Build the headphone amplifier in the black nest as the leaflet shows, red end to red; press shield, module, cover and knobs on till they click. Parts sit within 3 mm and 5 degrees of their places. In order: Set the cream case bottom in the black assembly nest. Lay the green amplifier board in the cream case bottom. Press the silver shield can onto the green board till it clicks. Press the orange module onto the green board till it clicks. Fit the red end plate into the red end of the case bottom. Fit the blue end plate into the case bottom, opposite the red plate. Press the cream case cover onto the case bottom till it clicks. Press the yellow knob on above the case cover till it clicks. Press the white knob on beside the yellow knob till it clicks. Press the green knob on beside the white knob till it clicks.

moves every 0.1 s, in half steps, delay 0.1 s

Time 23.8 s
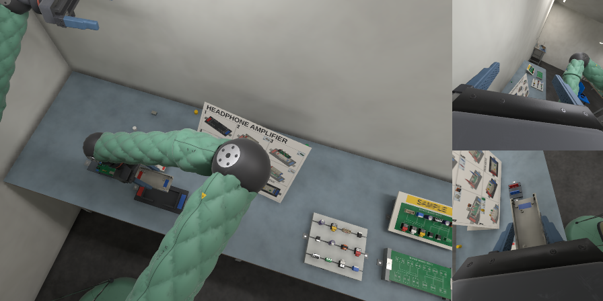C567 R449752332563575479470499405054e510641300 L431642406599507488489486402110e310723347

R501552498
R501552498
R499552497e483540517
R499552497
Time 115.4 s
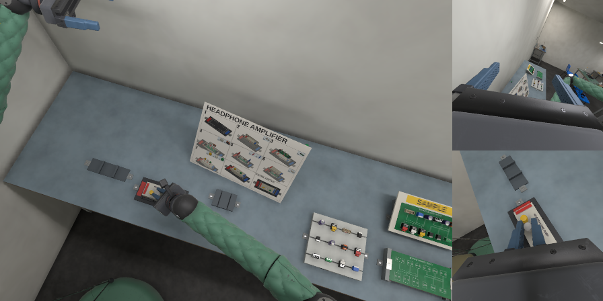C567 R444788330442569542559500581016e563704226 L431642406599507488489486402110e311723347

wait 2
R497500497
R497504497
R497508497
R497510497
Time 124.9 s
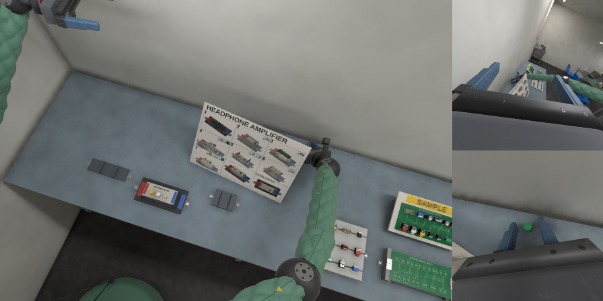C567 R603804390489564576599500514043e552712247 L431642405599507488489486402110e310723347

R496494499
hold
hold
hold
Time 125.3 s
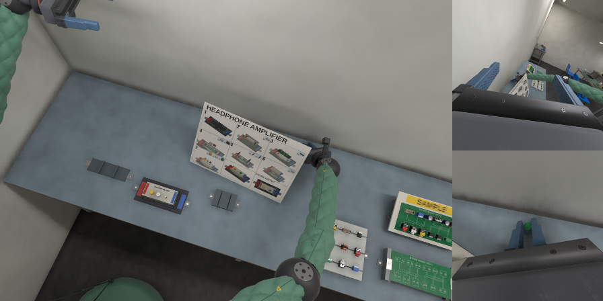C567 R603804390489564576599500514016e552712247 L431642406599507488489486402110e310723347

hold
hold
hold
R499490497
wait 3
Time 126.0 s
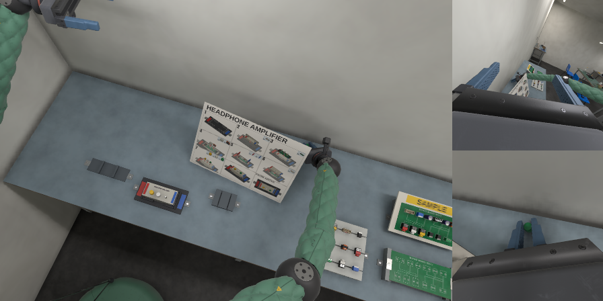C567 R603803390489564576599500514016e552712247 L431642406599507488489486402110e310723347

R497476497e486500529
R497454497
R499424497
R500408494
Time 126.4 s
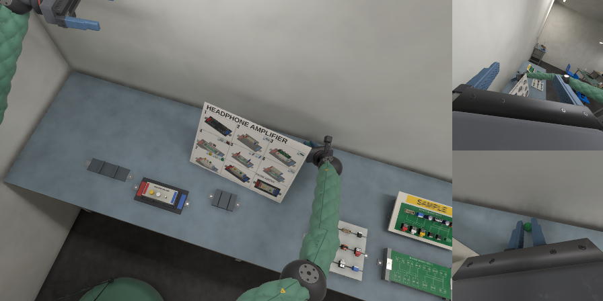C567 R603798390489564576599500514016e554708246 L431642406599507488489486402110e310723347

R520406479500494500500
R544416460500488500500
R562448439500482500500
R566478421500480500500
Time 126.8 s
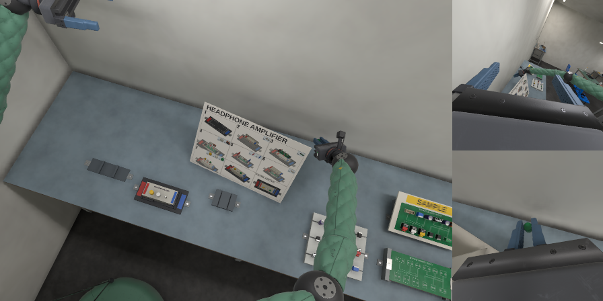C567 R610780384485564575598500519016e560698239 L431642405599507488489486402110e310723347

R538496403500482500500
R503496393500484500500e519496439
R474490385500488500500
R453488392500490500500
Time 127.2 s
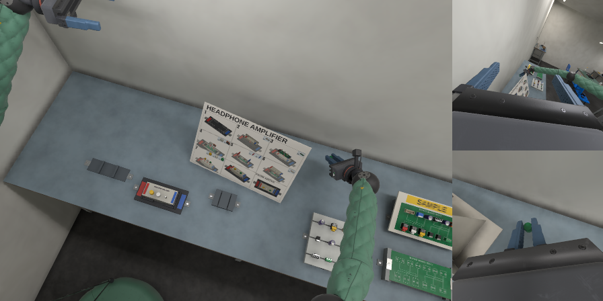C567 R617780363476565573595500531016e565697225 L432642406599507488489486402110e311723347

R445492396500492500500
R443496395499492502500
R445500396499492502500
R445498396499492502500
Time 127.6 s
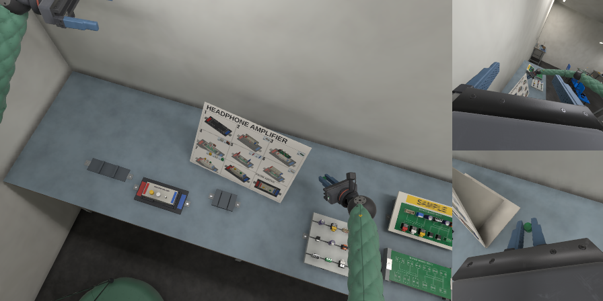C567 R605779341472565571593500537016e570690200 L431641405599507488489486402110e310723347

R445498396499492502500
R446496394500492500500
R446496394502490501500
R442496393500490500500
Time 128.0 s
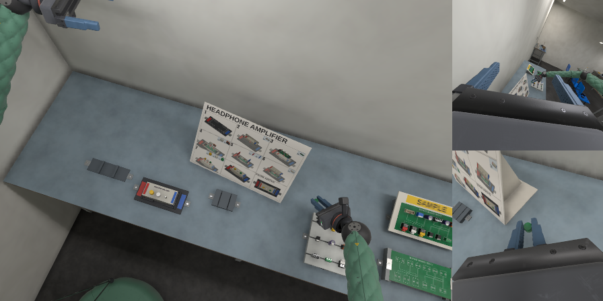C567 R595779319468565569591500542016e571683178 L431642405599507488489486402110e310723347

R436496399499492502500
R425496410499492502500
R409498428500492500500
R396498451500492500500
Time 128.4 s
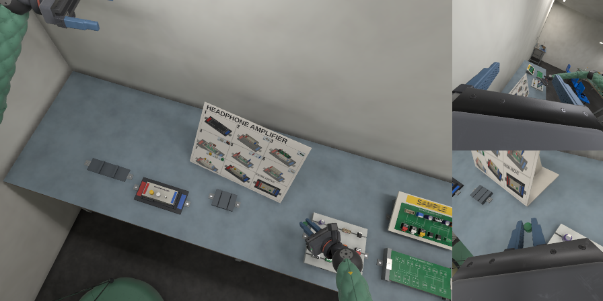C567 R581779298464565567588500547016e569675160 L431641405599507488489486402110e311723347

R386498479499492502500
R386498505499494502500
R384498523
R383496531500496500500
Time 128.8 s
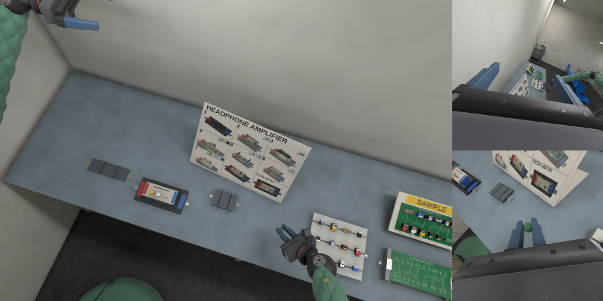C567 R557779296461565566586501551016e568671155 L431642406599507488489486402110e311723347

R384496534500494500500
R389496533
R387496533500496500500
R388496531500496500500e511532553
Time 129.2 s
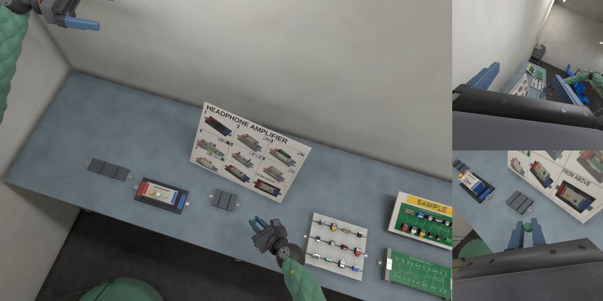C567 R533780303459565564585501553016e569675160 L431642406599507488489486402110e311723347

R387496533502496501500e510532563
R384494536502496501500
R382496535500496500500
R384496534498496499500
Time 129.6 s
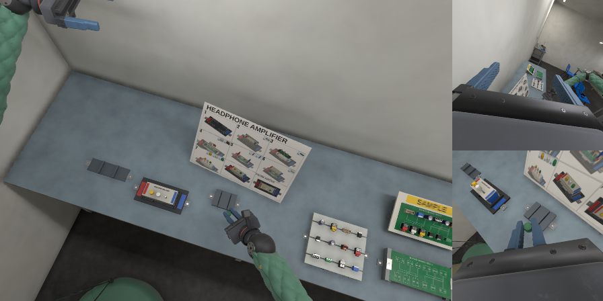C567 R509779311457564563583501556016e570681170 L431642406599507488489486402110e311723347

R387496533500496500500
R385496532500496500500
R385498532500496500500
R389498533
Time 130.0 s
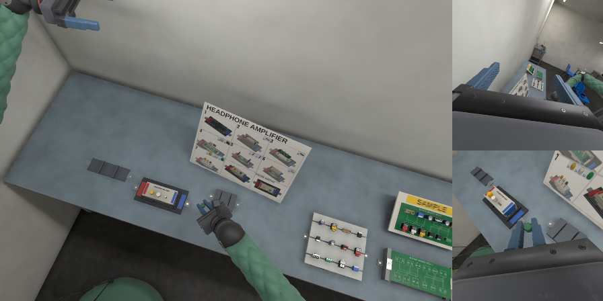C567 R486779318455565562581501559016e571689185 L431642406599507488489486402110e311723347

R387498533500496500500e484564588
R387498533e481564591
R396506530502496501500e474566586
R411518524e474562574
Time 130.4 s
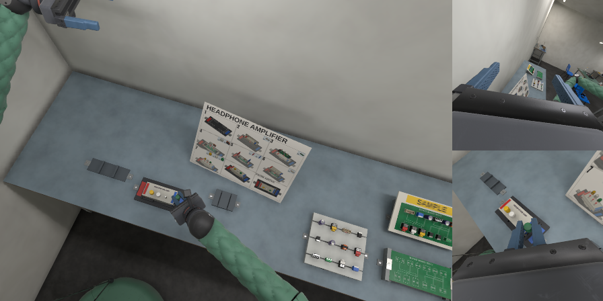C567 R462780326453564560579501561016e568702201 L431642406599507488489486402110e311723347

R442524516500498500500e477550553
R473528503e486532529
R492518497
R497508497
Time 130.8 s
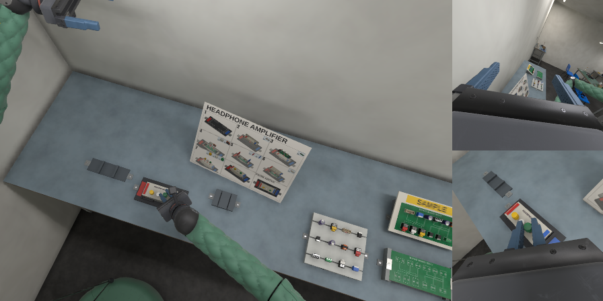C567 R452786329452564560579501562016e564712210 L431642406599507488489486402110e311723347

hold
R498498499
hold
hold
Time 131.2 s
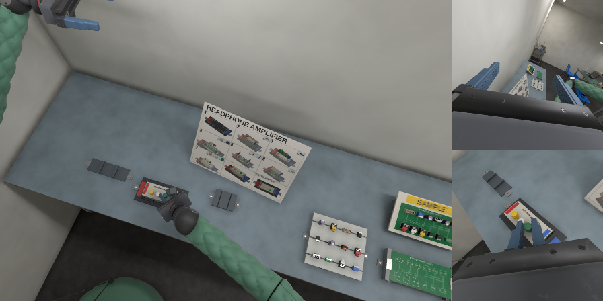C567 R452786329452564560579501562016e564713211 L431642406599507488489486402110e311723347

hold
hold
R497498497
R497500497
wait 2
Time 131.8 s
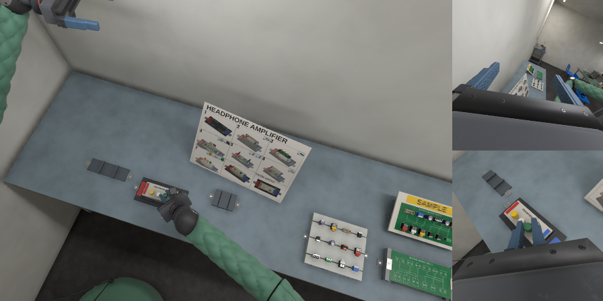C567 R452787328452564560579501562016e564713210 L431642406599507488489486402110e311723347

R498498499
hold
R496500499
R496504499
R496508499502500501500
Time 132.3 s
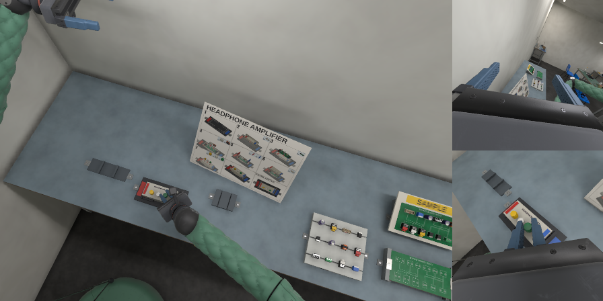C567 R452787329452564560579501562016e564713211 L431642406599507488489486402110e311723347

R496508499
R495508496
R496508499
R496508499
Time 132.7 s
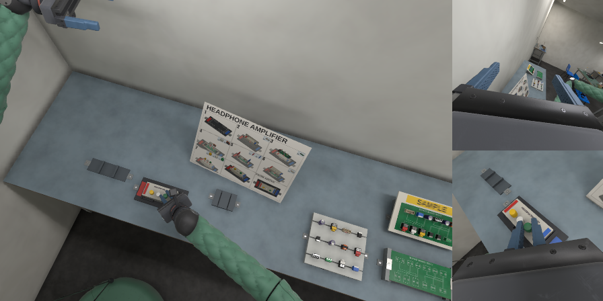C567 R452789329452564560579501562016e563715210 L431642406599507488489486402110e311723347

R496508499
R499508497
R498508499
R499508497
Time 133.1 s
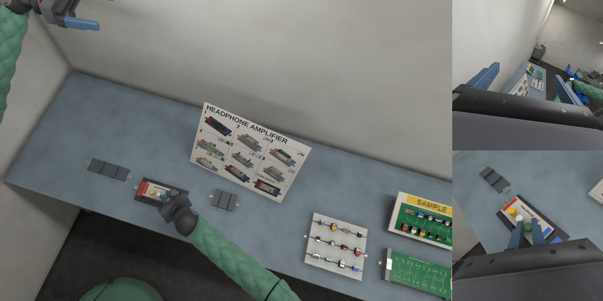C567 R452791329452564560579501562016e563716210 L431642406599507488489486402110e311723347

R497508497
R496508499
R496510499
R496512499
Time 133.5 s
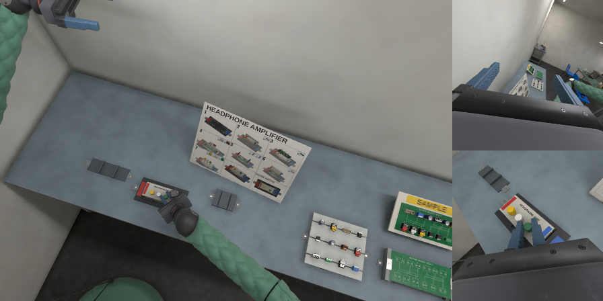C567 R452793329452563561579501562016e562717210 L431641405599507488489486402110e311723347

hold
hold
hold
hold
R496508499
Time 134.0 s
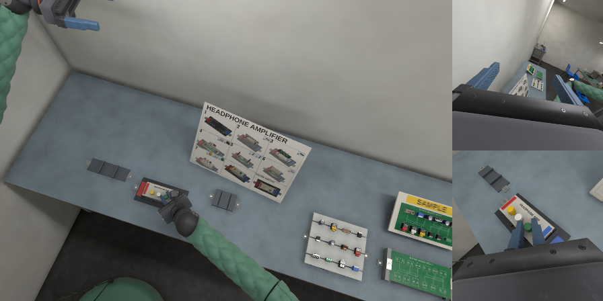C567 R452793329452563561579501562016e562718210 L431642406599507488489486402110e311723347

R496504499
R498502499500500500500
R498498499502500501510
hold
R497498497
Re499494515
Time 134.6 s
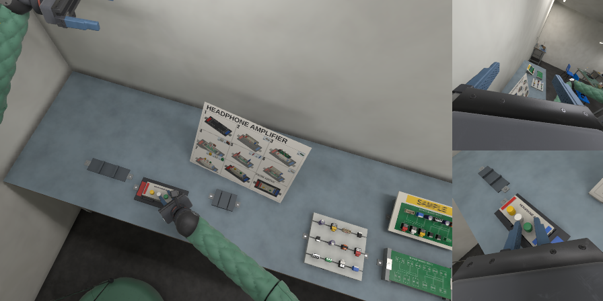C567 R452793329451563561579501562026e562718210 L431642406599507488489486402110e311723347

R497494497501500498507
R496482499
R499468497500500500526
R508446496500502500500
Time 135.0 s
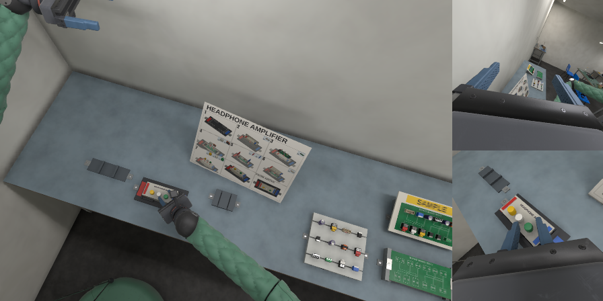C567 R452792329452563561579500562033e562717210 L431642406599507488489486402110e311723347

R520430492498506499500
R541420487498512499500e520450473
R559418483500516500500e520442460
R564424482500516500500
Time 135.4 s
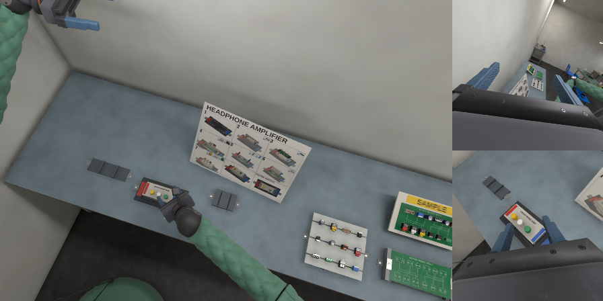C567 R457778327455563563582501558059e566709205 L431642406599507488489486402110e311723347

R561430483498516499500
R543450487498512499500
R525466494500508500500
R510482497
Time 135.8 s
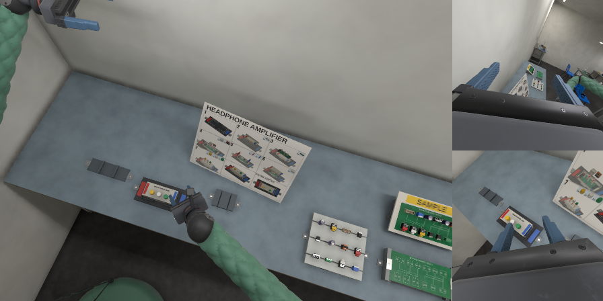C567 R470764324462564567587501548059e569698194 L431641405599507488489486402110e311723347

R503490499
hold
R499498497
hold
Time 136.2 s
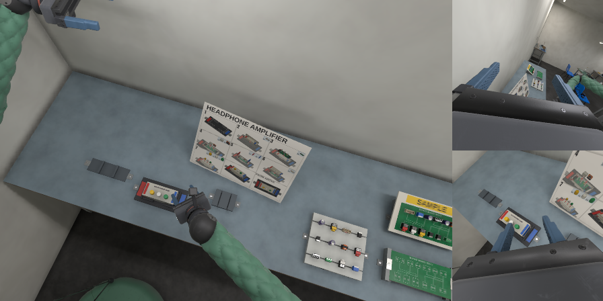C567 R472762324463564568588501547059e570696192 L431642406599507488489486402110e311723347

hold
hold
hold
hold
